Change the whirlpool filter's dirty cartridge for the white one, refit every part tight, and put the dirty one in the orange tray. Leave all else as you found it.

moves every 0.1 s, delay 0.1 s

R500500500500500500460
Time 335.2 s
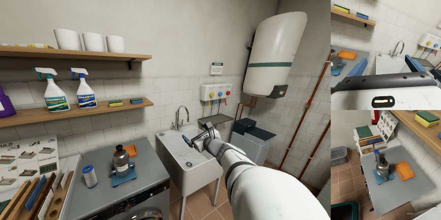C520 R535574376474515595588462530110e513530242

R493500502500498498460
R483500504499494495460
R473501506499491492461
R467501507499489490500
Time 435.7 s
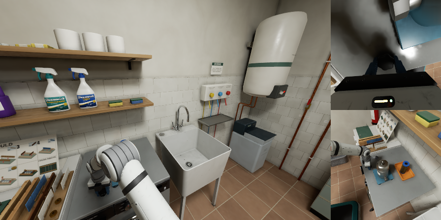C520 R404679368500600500598500519043e463566320

R500500500500500500490
R500492500500500500490
R500479500
R501466501
R502458502
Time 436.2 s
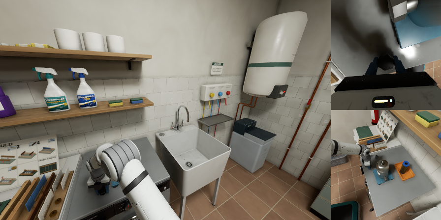C520 R404675368500600500598500519043e464564319

R503453505500499500500
R504450509
R507450513500498499500
R508451516500497499500
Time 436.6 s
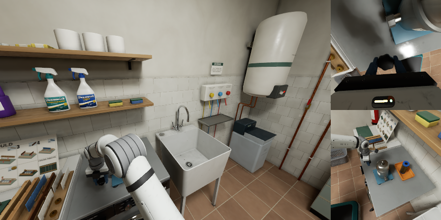C520 R405655370500600500598500520043e470557316

R510453520500497500500
R512455525500496500500
R515459529500495500500
R516463532500495500500
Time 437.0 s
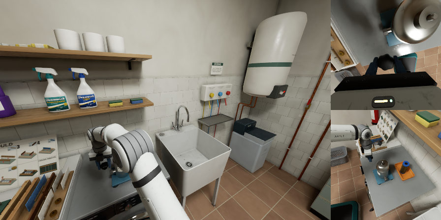C519 R410634379500600500597500525043e475553317

R517466535500495500500
R519471538500494499500
R518480536500494499500
R515492531500495500500
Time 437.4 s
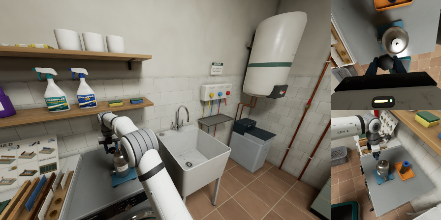C520 R418618396500600500594500534043e478558326

R510502521500497500500
R505507510
R501507502
R500504500501500500500
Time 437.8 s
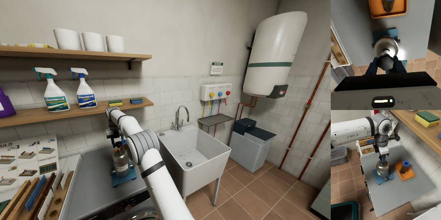C520 R422619404500600499593500538043e478562330

R500502500
hold
hold
hold
R500503500
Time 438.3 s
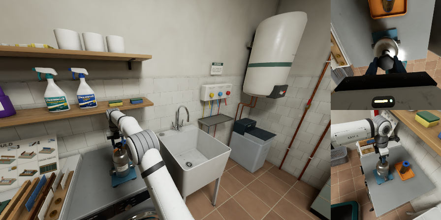C520 R422620404500600500593500538043e478561330

R500506500
R500507500
R500506499500499501500
R501506499
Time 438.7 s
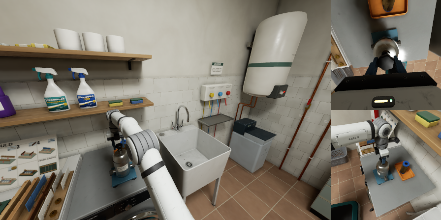C520 R422623404500600500592500538043e479561329

R500505500500504500500
R499502500500523500500
R500500499500543500500
R499500499500553500500
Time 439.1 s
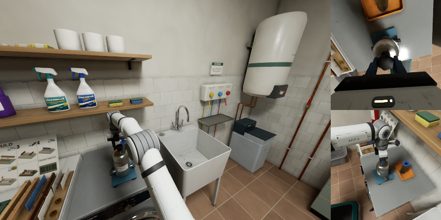C520 R422624404500600500599500516043e479561329

R499500499500554500500
R499500499500554501500
R499500499500554501500
R499500499500554501500
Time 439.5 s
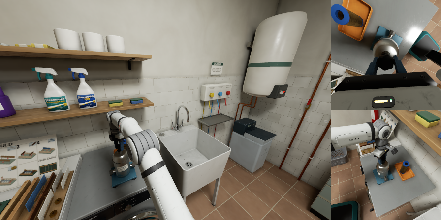C520 R422624404500600500579500439043e478561329

R499500499500554501500
R499500499500555501500
R499500499500555501500
R499500499500554501500
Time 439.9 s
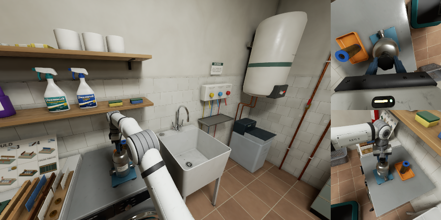C520 R422624404501600500508500400043e478561330

R499500500500554501500
R499500500500554501500
R499500500500554501500
R499500500501554501500
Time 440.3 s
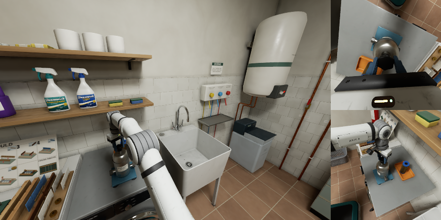C520 R422624404500600500433500426043e478562330

R499500500501554501500
R499500500500555501500
R499500500500555501500
R499500500501554500500
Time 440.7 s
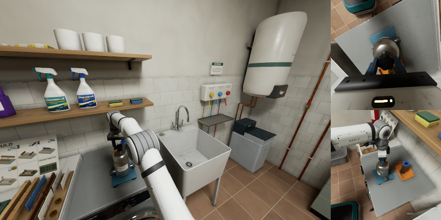C520 R422624404500600500400500510043e478562330

R499500500501554500500
R499500500500554501500
R499500500500554501500
R499500500501554500500
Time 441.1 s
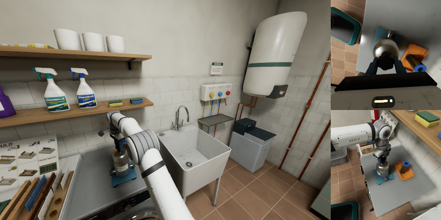C520 R422624404500600500431500572043e478562330

R500500500501554500500
R500499500500554501500
R500499500500555500500
R500499500501555500500
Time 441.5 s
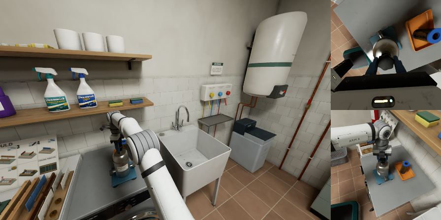C520 R422624404500600500506500600043e479562330

R500499500501550501500
R500499500500531500500
R500499499500511500500
hold
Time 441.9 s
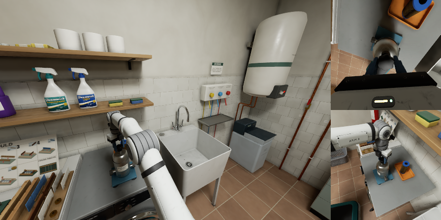C520 R422624404500600500560500580043e478562330

hold
R500500499500500500510
hold
hold
R500499500
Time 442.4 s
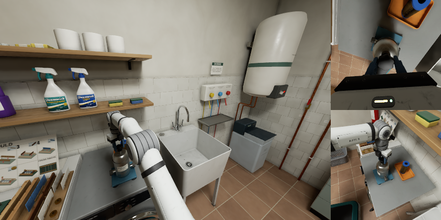C520 R422625404500600500561500579048e478561330

R500499500500488500500
R500500500500466500500
R500500500501451500500
R500500500501446500500
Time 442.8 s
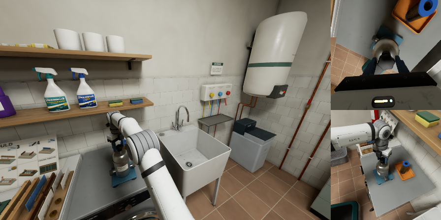C520 R422624404500600500540500592053e478561330

R500500500500446500500
R500500500500446500500
R500500500500446500500
R501499499500446499500
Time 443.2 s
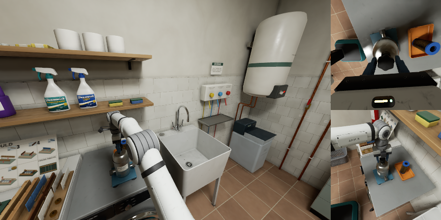C520 R422625404500600500461500592053e479561329

R501500500500446499500
R500500500500446500500
R500500500500446500500
R500499500500446500500
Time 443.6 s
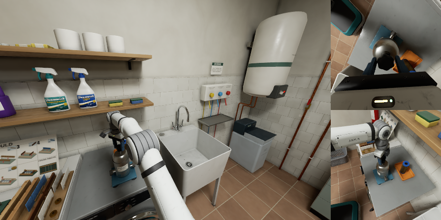C520 R422625404500600500406500534053e479561330

R500500500500446500500
R500500500500446500500
R500499500500446500500
R500499500501446499500
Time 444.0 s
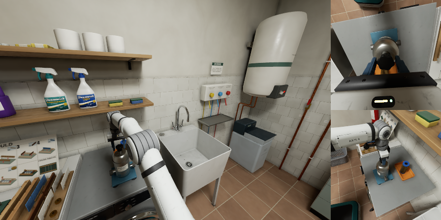C520 R422625404499600500411499454053e479561330

R500500500501446500500
R500500499500445500500
R501500500500446499500
R500500500500446499500
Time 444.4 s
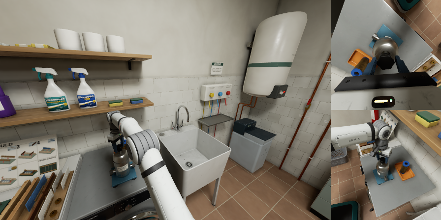C520 R422624404500600500474500404053e479561330

R499499500500446500500
R500499500500446500500
R501500500500446500500
R500500499500446500500
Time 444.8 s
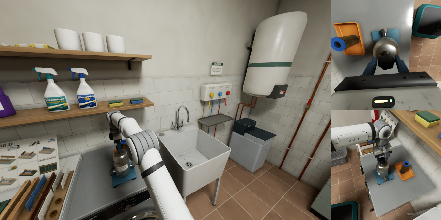C520 R422624404500600500552500415053e478562330

R500499499501446500500
R500499500501446500500
R500500500500446500500
R500501500500446500500
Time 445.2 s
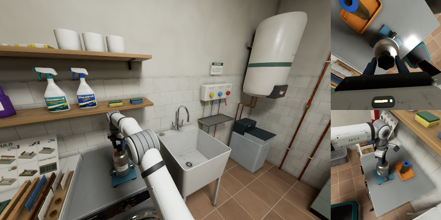C519 R422624404500600501598500480053e478561330

R500500500500458500500
R500499500500480500500
R500500500500495500500
hold
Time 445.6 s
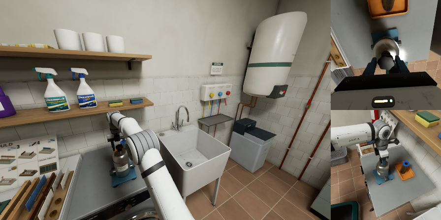C520 R422624404500600500592500538053e478561330

hold
hold
R500500500500500500460
R500500500500500500460
R500499500500500500460
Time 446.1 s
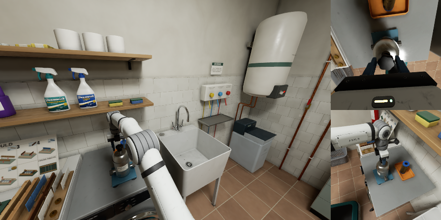C520 R422625404500600500592500538053e478561330

R500499500500500500460
R500499499500500500490
R500499499500500500490
R500499499500504500490
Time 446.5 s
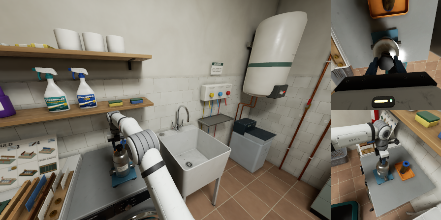C520 R422625404500600500592500538043e479561329

R500499499500523500500
R500499499500543500500
R499499499500552500500
R499499499500554501500
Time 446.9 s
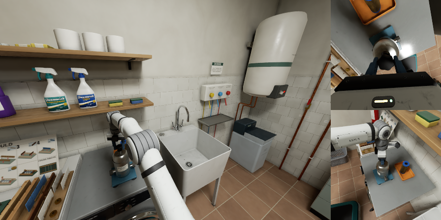C520 R422625404500600500600500496043e479561329

R499499499500554501500
R499499499500554501500
R499499499500554501500
R499499499500554501500
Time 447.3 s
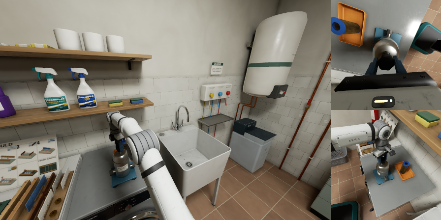C520 R422625404500600500565500424043e478561329

R499499499500555501500
R499499500500555501500
R499499500500554501500
R499499500500554501500
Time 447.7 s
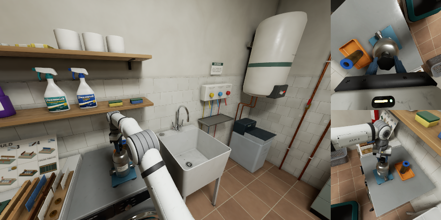C520 R422625404501600500488500401043e478562330

R499499500501554501500
R499499500501554501500
R499499500501554501500
R499499500501554501500
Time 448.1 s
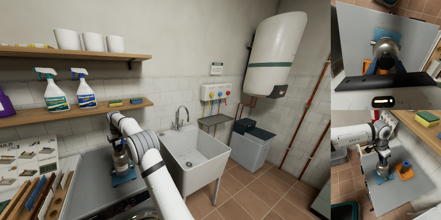C520 R422625404500600500414500450043e478562330

R499499500501554501500
R499499500501555500500
R499499500501555500500
R499499500501554500500
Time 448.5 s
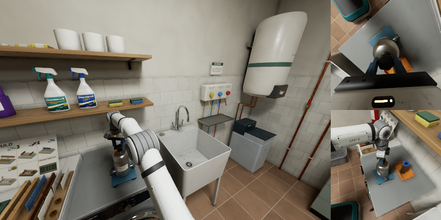C520 R422625404500600500402500520043e478562330

R499499500501554500500
R500499500501554500500
R500499500500554500500
R500499500500554500500
